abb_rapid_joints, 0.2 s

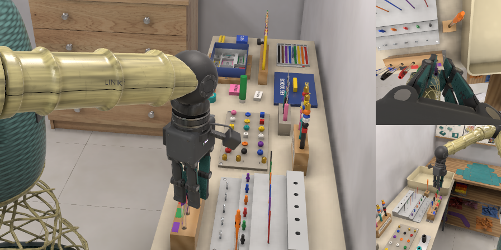R joints 158 55 26 123 -62 -73 73, 580 -344 151, 0 0 -100, -49 -87 0, 18. Torso joints 463. Camera 598 -1084 744, -3 85 -52, 100 3 0
MoveAbsJ [157.9,54.9,26.0,122.8,-62.4,-72.7,72.9], vmax, fine, tool0;
g_MoveTo 18.1;
Set_torso [462.8];

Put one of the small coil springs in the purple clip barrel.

MoveAbsJ [159.7,52.5,26.0,122.1,-61.6,-73.5,78.4], vmax, fine, tool0;
g_MoveTo 16.2;
